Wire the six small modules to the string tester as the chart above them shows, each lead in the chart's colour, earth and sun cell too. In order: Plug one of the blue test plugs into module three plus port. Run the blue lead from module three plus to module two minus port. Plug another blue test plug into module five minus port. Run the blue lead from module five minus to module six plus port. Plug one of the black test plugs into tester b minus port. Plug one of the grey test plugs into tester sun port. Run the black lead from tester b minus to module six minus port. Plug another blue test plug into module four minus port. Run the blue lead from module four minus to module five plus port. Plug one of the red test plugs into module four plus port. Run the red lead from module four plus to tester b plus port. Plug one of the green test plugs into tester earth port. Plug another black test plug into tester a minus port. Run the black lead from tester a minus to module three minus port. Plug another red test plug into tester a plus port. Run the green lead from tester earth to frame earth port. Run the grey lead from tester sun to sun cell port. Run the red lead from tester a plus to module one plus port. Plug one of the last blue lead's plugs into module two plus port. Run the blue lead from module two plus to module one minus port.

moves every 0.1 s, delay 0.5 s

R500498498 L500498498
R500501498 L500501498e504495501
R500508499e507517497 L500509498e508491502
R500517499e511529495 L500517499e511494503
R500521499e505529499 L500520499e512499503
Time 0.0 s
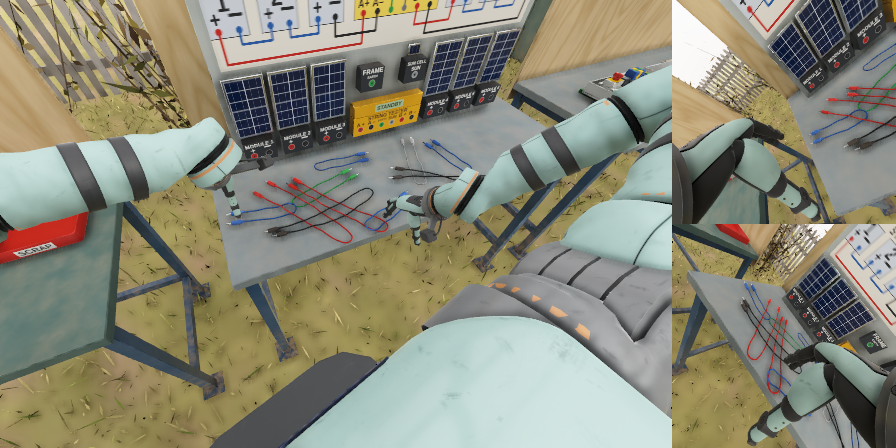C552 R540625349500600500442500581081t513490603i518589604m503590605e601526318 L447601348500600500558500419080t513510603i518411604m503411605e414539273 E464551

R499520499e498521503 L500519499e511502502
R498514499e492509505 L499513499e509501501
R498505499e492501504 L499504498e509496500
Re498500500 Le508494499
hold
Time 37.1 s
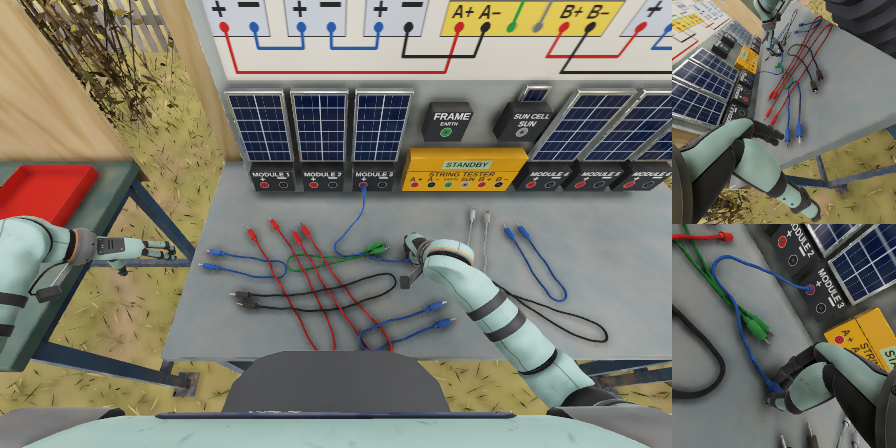C555 R549654334511599506480496598012t511525605i518549606m503549606e594618250 L399636320494599513409500458080t513510603i518411604m503410605e385599236 E500554

R501498499
R501494499
R500488500
R500480500t500501500
R501474499
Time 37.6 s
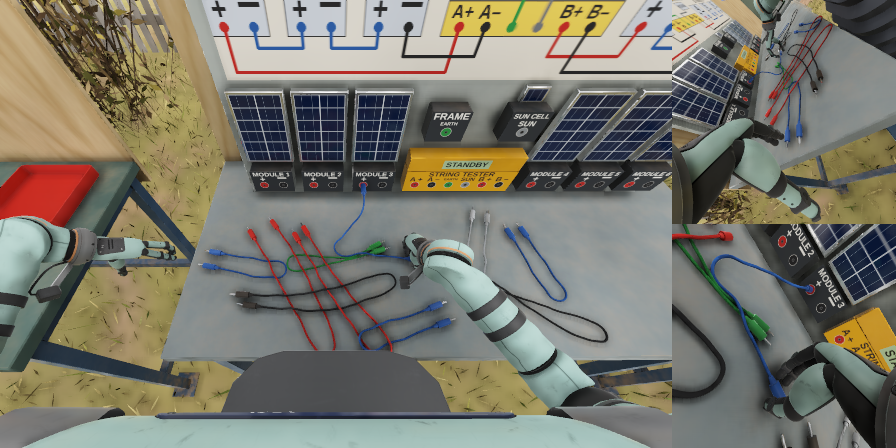C555 R549654334511599506480496598028t512518604i518558605m503558605e594618250 L399636320494599513409500458080t513510603i518411604m503410605e385599236 E500554

R501471499
R500473499
R501483500
hold
hold
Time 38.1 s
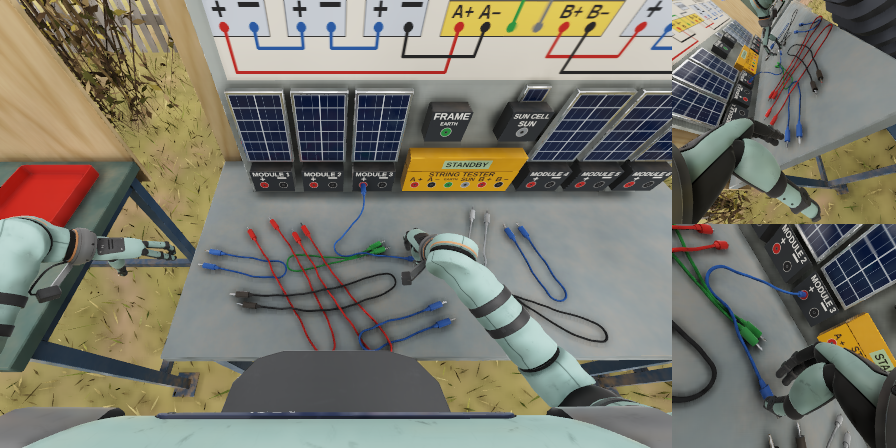C555 R549648334511599506480496598026t513520605i518559605m503558606e593618250 L399636320494599513409500458080t513510603i518411604m503410605e385599236 E500554

R501499499
R501499499500499500500 L501498499500501500500t500498501i500502501m500503500
R505498498500494500500 L502498499500506500500t500492501i500508501m500508500
R511498497500488500500 L505498500500513500500t500489501i500511501m500512500
R526498493499483500500 L513497501500520500500t500487500i500512500m500512500
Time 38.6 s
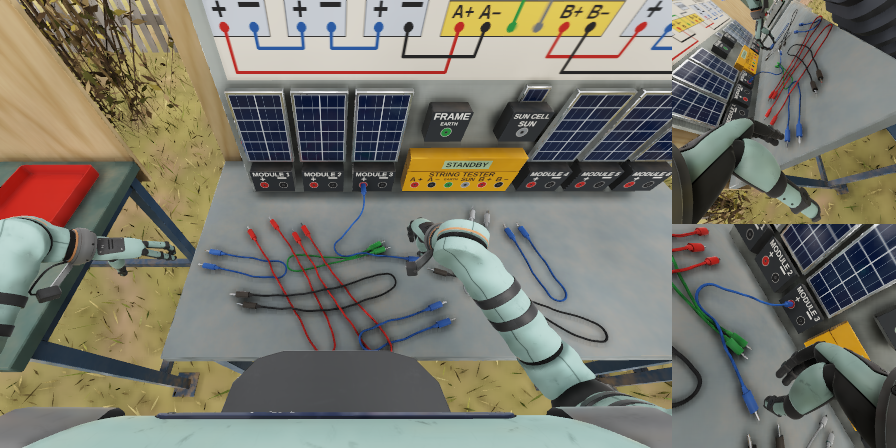C555 R549639334511599506480496598026t513520605i518559605m503558606e593618253 L399636320494599513409500458080t513510603i518411604m503410605e385599236 E500554

R540497489499480500500 L522496502500525500500t500488500i500511500m500512500
R547496488499480500500 L532495503499526500500t500488500i500511500m500512500
R548496488500482500500 L540494504499526499500t500486500i500512500m500512500e504500529
R548496487500484500500 L545494504499526499500t500488500i500511500m500512500e508502532
R547495487499485499500 L548494505499525499500t500495500i500503500m500501500e510501534
R546495488499485499500 L549493505500524499500t501482496i500511498m500506499e513501535
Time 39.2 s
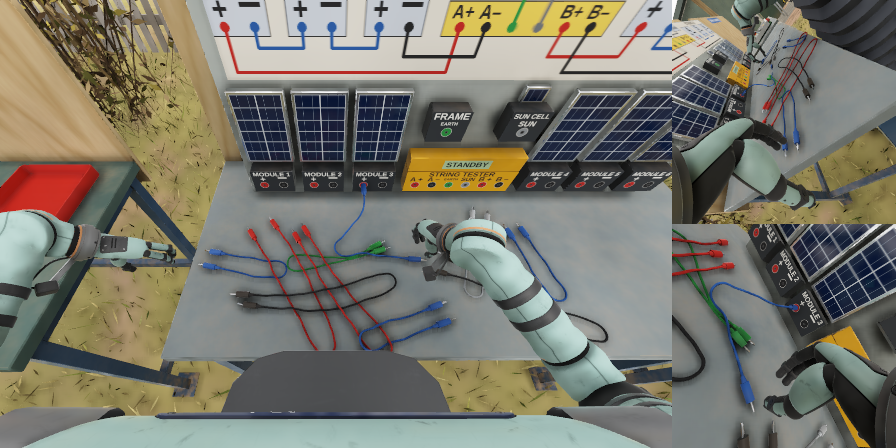C555 R555639333511599508464497593026t513520605i518559605m503558606e603612251 L402636321497599513403500476064t513499605i518423605m503422605e384598240 E500554

R546496488500484499500 L549493505500522499500t500498500i500503500m500503500e516501536
R546496488500482499500 L549494505499521499500t501491498i500508498m500505499e519501537
R543496488500480499500 L549494505499520500500t499506501i500498500m500501500e523500538
R529496492500481499500 L549493506500520500500e526499537
R514497495500484499500 L549493506500521499500i500496501e530497537
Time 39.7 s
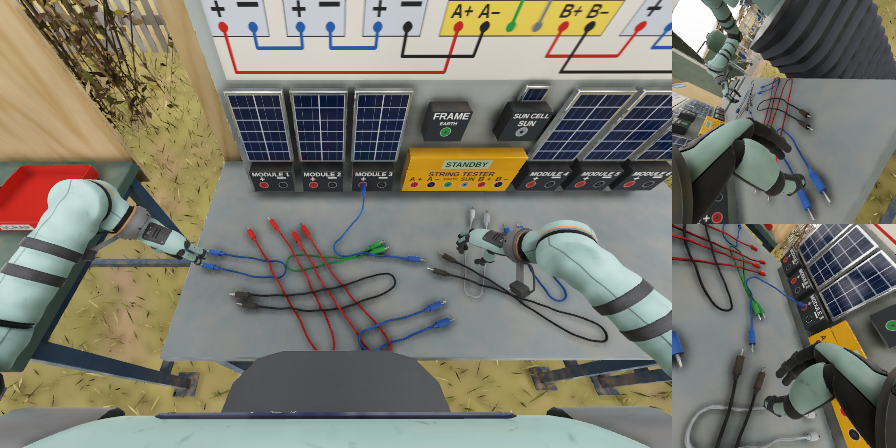C555 R580637326509599510434498576026t513520605i518559605m503558606e626590241 L424633323504599512403501525031t513482605i518438606m504438605e386597257 E500554

R504498498500491500500 L548494505500521499500e534496537
L548493505500521499500e537494536
R499498498 L548493505499523499500e542490536
R499498498 L548493505499524500500e547487534
L545494504500525500500
